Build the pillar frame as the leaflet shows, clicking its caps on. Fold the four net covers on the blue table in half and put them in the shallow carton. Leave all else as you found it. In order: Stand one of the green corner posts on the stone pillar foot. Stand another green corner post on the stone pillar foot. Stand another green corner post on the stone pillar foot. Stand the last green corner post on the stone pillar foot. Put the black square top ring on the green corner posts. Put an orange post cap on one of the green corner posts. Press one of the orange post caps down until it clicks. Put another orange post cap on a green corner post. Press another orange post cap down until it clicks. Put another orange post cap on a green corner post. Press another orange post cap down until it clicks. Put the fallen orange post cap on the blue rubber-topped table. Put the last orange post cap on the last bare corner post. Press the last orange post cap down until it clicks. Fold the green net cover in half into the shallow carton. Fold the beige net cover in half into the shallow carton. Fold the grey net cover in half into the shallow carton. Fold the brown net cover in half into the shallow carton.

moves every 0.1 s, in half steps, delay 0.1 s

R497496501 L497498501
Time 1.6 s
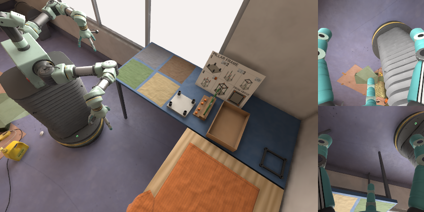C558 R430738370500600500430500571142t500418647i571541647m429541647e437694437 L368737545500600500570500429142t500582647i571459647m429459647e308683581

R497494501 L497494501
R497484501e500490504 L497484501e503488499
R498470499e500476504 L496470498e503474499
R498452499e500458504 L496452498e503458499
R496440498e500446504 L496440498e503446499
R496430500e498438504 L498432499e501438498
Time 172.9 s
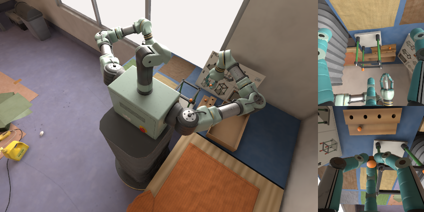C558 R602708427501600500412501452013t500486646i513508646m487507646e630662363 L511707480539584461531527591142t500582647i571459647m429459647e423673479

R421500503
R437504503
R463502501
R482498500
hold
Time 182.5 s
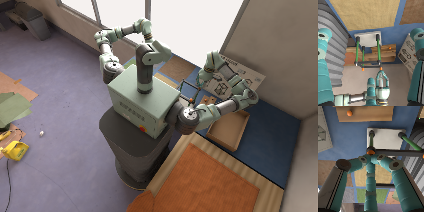C558 R588710428500600500412500452000t500491646i507504647m493504646e626666371 L511707481539584461531527591142t500582647i571459647m429459647e423672478

Rm489507501
Rm493503501
Ri503501500
Rm499500500
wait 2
R499506497
R500516496
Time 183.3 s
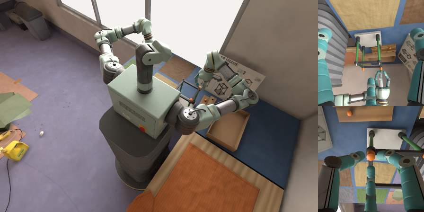C558 R588710428500600500412500452027t500478647i519511647m481510647e626666371 L511707481539584461531527591142t500582647i571459647m429459647e423672478

R500526496
R502528496
R501520498
hold
hold
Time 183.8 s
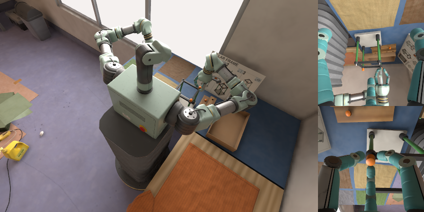C558 R588715428500600499412500452027t500478647i519511647m481510647e626669371 L511707481539584461531527591142t500582647i571459647m429459647e423672478

hold
Rt500504500i496498500m504498500
Rt500505500i495497500m505498500
Rt500505500m505497500
Rt500505500i495497500m505497500
Rt500503499i496498498m504498498
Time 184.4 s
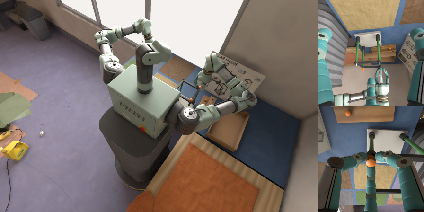C558 R588715428500600499412500452018t500483647i515508647m485509647e626670371 L511707481539584461531527591142t500582647i571459647m429459647e423672478

Rt500504498i494496497m506496497
hold
Ri495497497
Rm505497497
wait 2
R499496497i495498498
R499494497
R499492497
hold
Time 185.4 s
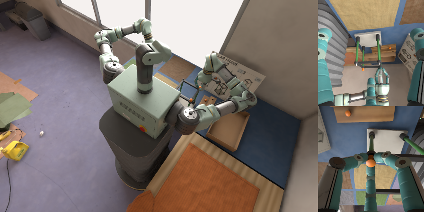C558 R588715428500600499412500452014t500485646i513507646m487507646e626669371 L511707481539584461531527591142t500582647i571459647m429459647e423672478

hold
hold
R502496496
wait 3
R499500497
hold
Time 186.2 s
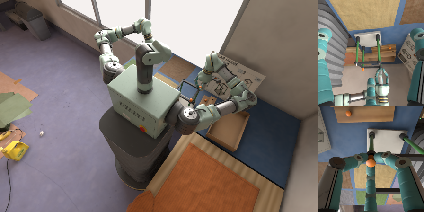C558 R588715428500600500412500452014t500485646i513507646m487507646e626669371 L511707481539584461531527591142t500582647i571459647m429459647e423672478

R499502497
R499502497
hold
hold
hold
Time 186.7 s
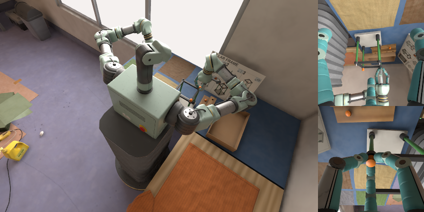C558 R588715428500600499412500452014t500485646i513507646m487507646e626669371 L511707481539584461531527591142t500582647i571459647m429459647e423672478

Ri496498498m504499498
Rt500501500i499499500m501500500
Rt500499500i501500500m499500500
Rt500498500i502501500m498501500
Rt500496500i503502500m497501500
Rt500495500i504502500m496502500
Ri504503500
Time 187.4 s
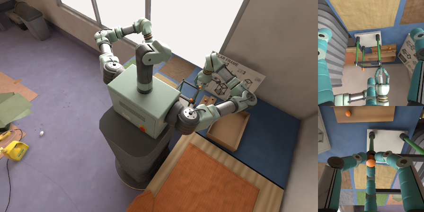C558 R588715428500600500412500452020t500482646i516508646m484509646e626670371 L511707481539584461531527591142t500582647i571459647m429459647e423672478

Rm497502500
Rt500499500
Rt500499500
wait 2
R499484497
R499468497
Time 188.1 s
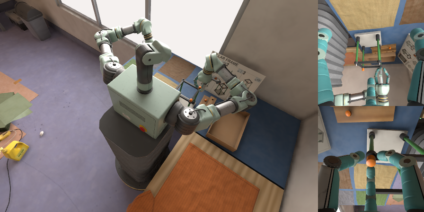C558 R588715428500600500412500452028t500478646i519511646m481511646e626669371 L511707481539584461531527591142t500582647i571459647m429459647e423672478

R499456497
R505454498
R535466507
R571480515
R599492523
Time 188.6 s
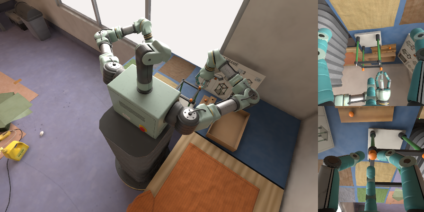C558 R590708429500600500412500452028t500478646i519511646m481511646e627664371 L511707481539584461531527591142t500582647i571459647m429459647e423672478

R611496525
R613498526
R608504523e502496496
R581534514
R549568501501500498500
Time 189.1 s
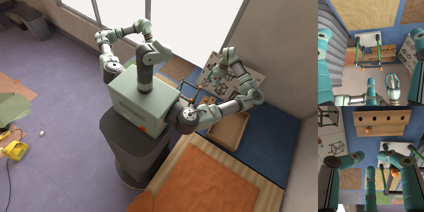C558 R612708435499600499412499452028t500478646i519511646m481511646e629661367 L511707481539584461531527591142t500582647i571459647m429459647e423672478

R522594493
R506602492
R501604494
R497604496
R497604496
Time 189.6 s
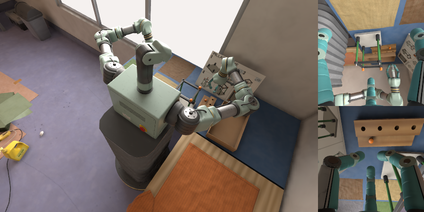C558 R617727434500600499412500452028t500478646i519511646m481511646e629671365 L511707480539584461531527591142t500582647i571459647m429459647e423671478

R499602497
R499602497
R499598497
R496576498
R493548501
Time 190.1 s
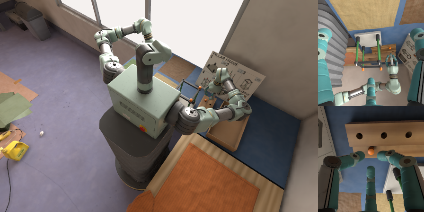C558 R617749435500600499412500452028t500478646i519511646m481511646e626684365 L511707481539584462531527591142t500582647i571459647m429459647e423671478

R489526503
R488518505
R489516503
R491516504
hold
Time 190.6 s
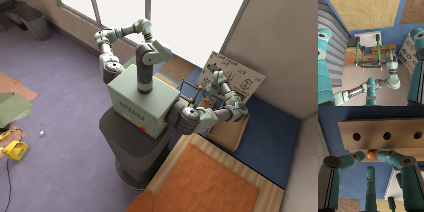C558 R615755436500600499412500452028t500478646i519511646m481511646e624689366 L511707481539584462531527591142t500582647i571459647m429459647e423671478

R496504500
hold
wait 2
R499502497
R501506498500498500500t500503499i496497498m505498498
R501508498t500502500i498499500m502499500
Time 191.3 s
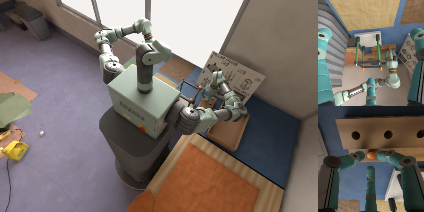C558 R614756436500600500412500452028t500478646i519511646m481511646e623690366 L511707481539584461531527591142t500582647i571459647m429459647e423671478

R501508498500496500500t500503499i496498499m504498499
Rt500504499i494497498m505497498
R499502497t500501500i499500500m501499500
Rt500499501i502501501m498501501
hold
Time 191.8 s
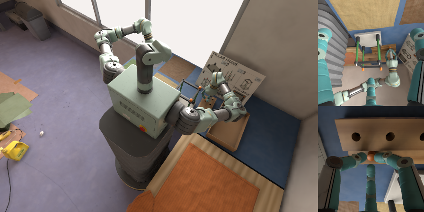C558 R614758436500600499413500450016t500483645i514508645m486508645e623690366 L511707481539584461531527591142t500582647i571459647m429459647e423671478

hold
R499500497
R501504498
R502508496
R502512496
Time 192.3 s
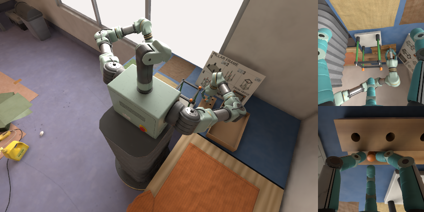C558 R614759436500600499413500450022t500481646i517510646m483509646e623691366 L511707481539584461531527591142t500582647i571459647m429459647e423671478

R500514496
R499514497
R502514496i502500501
R502512496
Ri503499501
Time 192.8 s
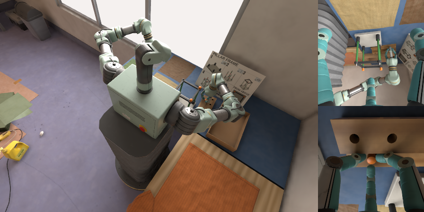C558 R614761436500600499413500451022t500481646i515511646m483509646e622692367 L511707481539584462531527591142t500582647i571459647m429459647e423671478

Ri504499501
hold
R505506496503500499500i506498502
R504504493i507498502
R504502493i507497502
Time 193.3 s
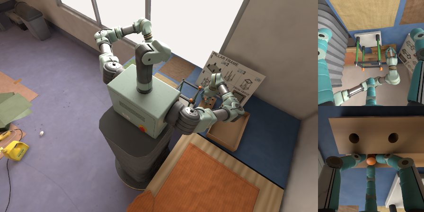C558 R614762437500600499413500451022t500481646i514512646m483509646e621693367 L511707481539584461531527591142t500582647i571459647m429459647e423672478

Ri507497501
Ri507497501
hold
hold
hold
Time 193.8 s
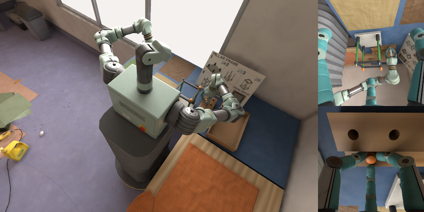C558 R614762436500600500413500451023t500481646i518509647m483509646e622693366 L511707481539584461531527591142t500582647i571459647m429459647e423671478

Ri504500501
Ri503500501
Rt500505500i496498500m504498500
Ri494499499
Rt500505500i494498499
Rt500501500i497499499m501500500
Rt500504498i495496497m504498498
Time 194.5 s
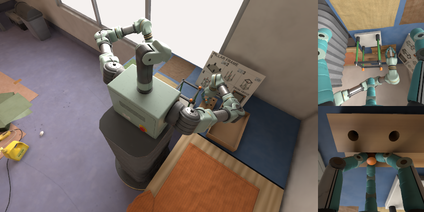C558 R615763436500600500413500451016t500484647i515509647m487508646e622693366 L511707481539584461531527591142t500582647i571459647m429459647e423671478

Rt500503498i496496498m502499499
Rt500504498i496495498m503498499
hold
hold
R501490498
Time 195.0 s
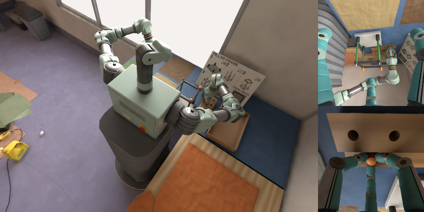C558 R615763436500600500413500451014t500485646i514509647m489507646e622693366 L511707481539584461531527591142t500582647i571459647m429459647e423671478

R501482498
R501476498
R499476497t500505498i496494498m502499499
R499476497
R499470497
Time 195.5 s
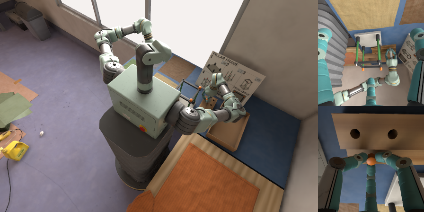C558 R615760436500600500413500451014t500485646i514509647m489507646e622691366 L511707481539584461531527591142t500582647i571459647m429459647e423671478

R499448497
R498424499
R499404497e515454506
R499396497
R499394497
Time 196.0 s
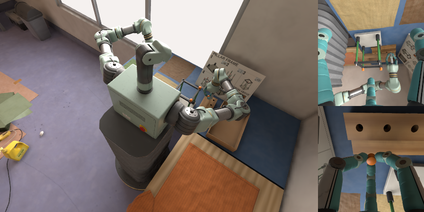C558 R615747436501600500413501451014t500485646i514508647m489507645e625685366 L511707481539584461531527591142t500582647i571459647m429459647e423671478

R498392499
R499392497
R499394497
R499394497
R496396498
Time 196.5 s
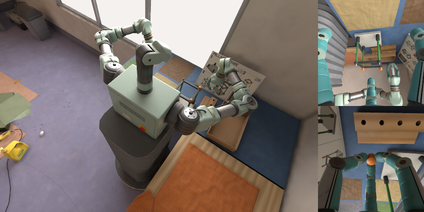C558 R615726436501600500413501451014t500485646i514508647m489507645e628673366 L511707481539584461531527591142t500582647i571459647m429459647e423672478

R479398505499508502500
R462406512500516500500
R449434516500520500500
R443464513500518500500
R433488512500518500500
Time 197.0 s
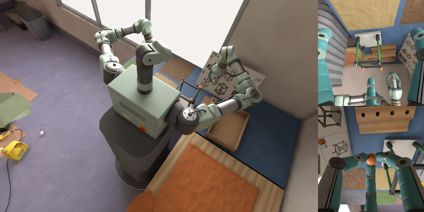C558 R609708438501600500409501458014t500485646i514508647m489507645e627661370 L511707480539584461531527591142t500582647i571459647m429459647e423672478

R419498511499522502500
R408500512500524500500
R402502514500526500500
R402500514500526500500
R401500515499526502500
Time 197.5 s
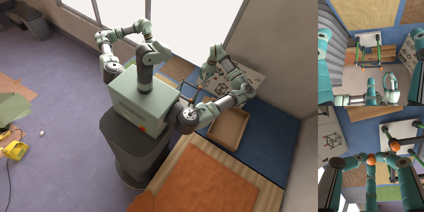C558 R592707441501600500404501472014t500485646i514508647m489507645e623663378 L511707481539584461531527591142t500582647i571459647m429459647e423672478

R402500514501526503500
R402500514502524501500e456506558
R402500514502524501500e454498557
R405498513500524500500e452498556
R417500510500522500500e456502549
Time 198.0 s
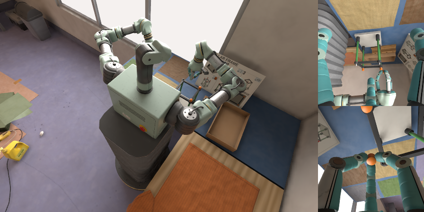C558 R572708445500600500400500490014t500485646i514508647m489507645e615665390 L511707481539584461531527591142t500582647i571459647m429459647e423671478

R434500508500518500500
R461498504
hold
hold
R500498496
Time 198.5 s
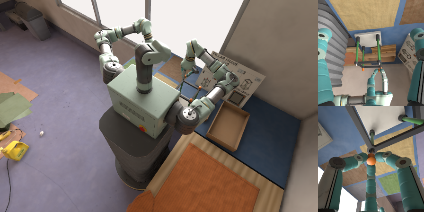C558 R561708447501600500400501500014t500485646i514508647m489507645e608665397 L511707481539584461531527591142t500582647i571459647m429459647e423672478

hold
hold
R499502497
R498508499
R498512499
R498514499
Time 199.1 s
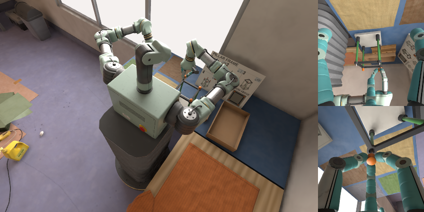C558 R561709447500600500400500500014t500485646i514508647m489507645e608665397 L511707481539584461531527591142t500582647i571459647m429459647e423672478

R499514497
R497514496
R497510496
R499508497
R499506497
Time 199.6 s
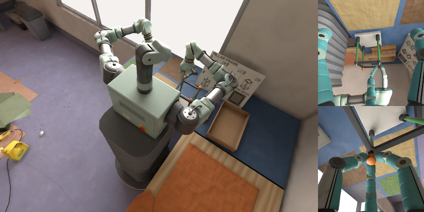C558 R561712447500600500400500500014t500485646i514508647m489507645e608668397 L511707481539584461531527591142t500582647i571459647m429459647e423672478

R502508496
R500508496
R502508496
R499506497
R501504498
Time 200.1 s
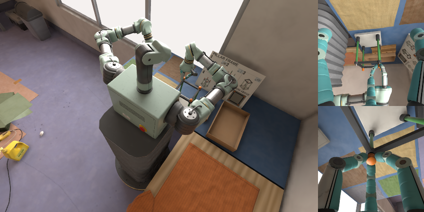C558 R561714447500600500400500500014t500485646i514508647m489507645e608669397 L511707481539584461531527591142t500582647i571459647m429459647e423672478

R499502497
hold
hold
hold
Rt500502499i498497498m501499499
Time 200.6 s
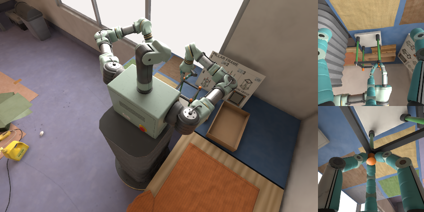C558 R561715447500600500400500500014t500485646i514508647m489507645e608670397 L511707481539584461531527591142t500582647i571459647m429459647e423672478

Rt500501500i499500500m501500500
Rt500498500i501501500m499501500
Rt500497500i503501500m497502500
Rt500496500i504502500m496502500
Rm496502500
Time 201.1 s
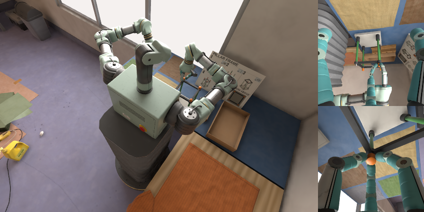C558 R561715447500600500400500500017t500483647i516510647m488507645e608670397 L511707481539584461531527591142t500582647i571459647m429459647e423672478

Rt500498500i502501500m496502501
hold
Rm497501501
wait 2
R503488495
R503478495
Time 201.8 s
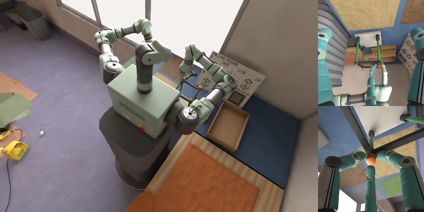C558 R561715447500600500400500500026t500480647i519511647m482510646e608670397 L511707481539584461531527591142t500582647i571459647m429459647e423672478

R504470493
R502468492
R501476494
hold
hold
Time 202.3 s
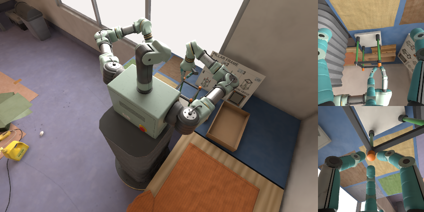C558 R561710446500600500400500500026t500480647i519511647m482510646e608667397 L511707481539584461531527591142t500582647i571459647m429459647e423672478

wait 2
Rt500505500i495497499m504498500
hold
Rt500505500i495497500m504498500
Rt500505500i496498500m504498500
Rt500505500i496498500m504498500
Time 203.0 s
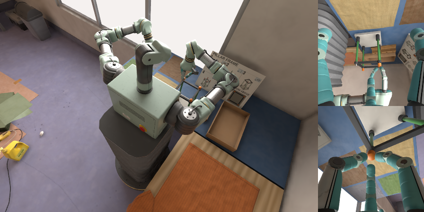C558 R561710447500600500400500500017t500484647i514508646m485508647e608666397 L511707481539584461531527591142t500582647i571459647m429459647e423672478

Rt500505500i495497500m504498500
Rt500505500i496497500m505497500
Rt500505500i496497500
Rt500505500i495497500m505497500
Rt500504500i495497500m505497500
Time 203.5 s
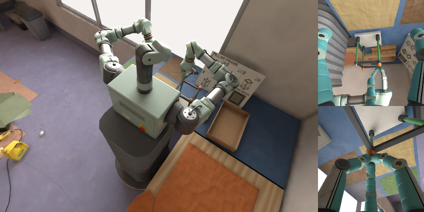C558 R561710447500600500400500500003t500492647i509505647m491505647e608666397 L511707481539584461531527591142t500582647i571459647m429459647e423672478

Rt500505497i494496496m506496496
Rt500506497i494496496m506496496
Rt500506497i494496496m506496496
Rt500506498
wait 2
R502502496i494496497m506496497
R502506496
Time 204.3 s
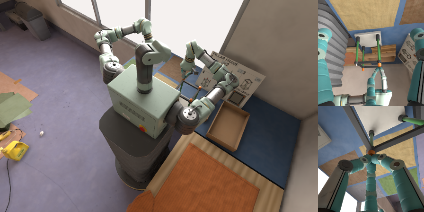C558 R561710447500600500400500500000t500494647i507504647m493504647e608666397 L511707481539584461531527591142t500582647i571459647m429459647e423672478

R502510496
R499510497t500505497i494497497m506497497
R499512497t500508496i491494495m509494495
R499514497
R502518496
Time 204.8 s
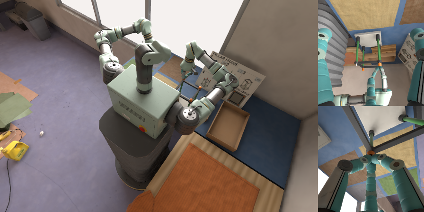C558 R561711447500600500400500500000t500494647i507504647m493504647e608667397 L511707480539584462531527591142t500582647i571459647m429459647e423672478

R502520496
R502524496
R502524496
R502528496
R502530496
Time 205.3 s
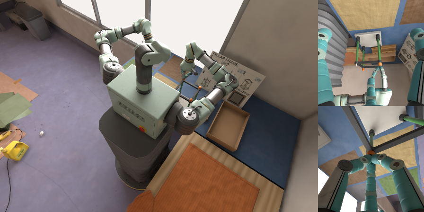C558 R561711447500600501400500500000t500494647i507504647m493504647e608667397 L511707480539584462531527591142t500582647i571459647m429459647e424672478

hold
hold
R503524495
R503518495
R501512494
R501506494
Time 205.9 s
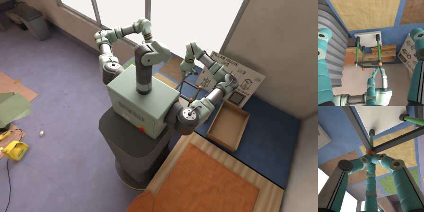C558 R561711447500600501400500500000t500494647i507504647m493504647e608667397 L511707480539584462531527591142t500582647i571459647m429459647e424672478

R501500494
R501494494
Rm509495495
R500494496
Rt500508496i491494495m509494495
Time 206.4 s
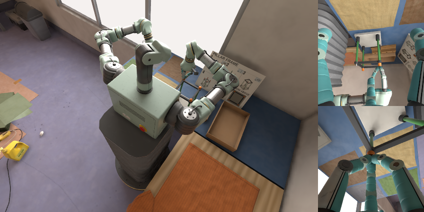C558 R561711447500600500400500500000t500494647i506504647m494504647e608667397 L511707481539584461531527591142t500582647i571459647m429459647e423672478

Rt500509496i489493494m510493494
Rt500510495i488493493m511493493
Rt500511494i487492492m512492492
Rt500508495i490493493m510494493
Rt500499498i499499497m501499497
Rt500488499i509504499m491504499
Rt500485500i512507500m488506500
Rm489506501
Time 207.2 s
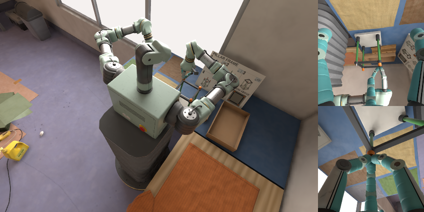C558 R561710447500600500400500500002t500491646i508505646m492505646e608666397 L511707481539584461531527591142t500582647i571459647m429459647e423672478

hold
Rt500498500
hold
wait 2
R500506496
R500516496
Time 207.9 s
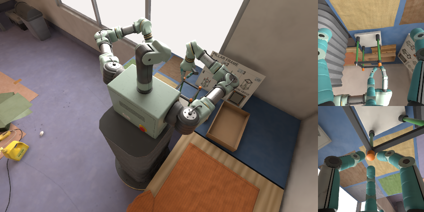C558 R561710447500600500400500500027t500479647i518511647m481511647e608666397 L511707481539584461531527591142t500582647i571459647m429459647e423672478

R500526496
R500528496
R500520496
hold
hold
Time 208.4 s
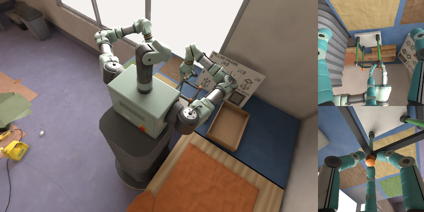C558 R561715446500600500400500500027t500479647i518511647m481511647e608670396 L511707481539584461531527591142t500582647i571459647m429459647e423672478

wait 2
R501498498t500505500i495497500m505498500
hold
Rt500505500i495497500m505497500
Rt500505500i496497500m505497500
Rt500504499i495497498m504497498
